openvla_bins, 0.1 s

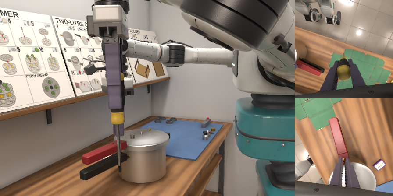R -88 102 790, 2 99 17, -52 -13 85, 8. L -60 4 499, 3 99 16, 0 16 -99, 29. Base. Camera 412, -3 -99 -16

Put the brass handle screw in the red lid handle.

128 130 128 128 128 128 0 128 128 128 128 128 128 0 128 128 128
